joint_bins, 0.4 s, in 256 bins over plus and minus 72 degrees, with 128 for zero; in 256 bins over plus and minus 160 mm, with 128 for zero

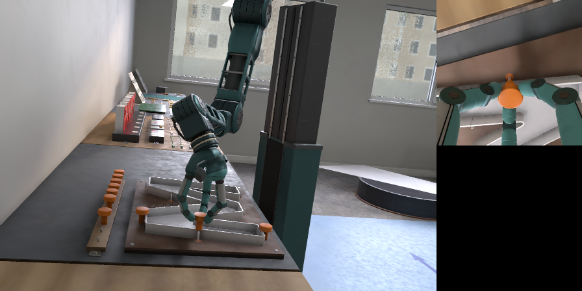R joints -47 18 87 37 -91 112, 320 352 78, 1 -1 -100, 50 -87 1, 24, tips 0 -19 151, 19 11 151, -17 10 152. Torso joints 808. Base. Camera 673 1214 422, -39 -90 -19, -92 38 11

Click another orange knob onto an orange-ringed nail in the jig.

129 127 127 129 130 126 15 128 128 128 128 128 128 128 128 128 128 128 128 128
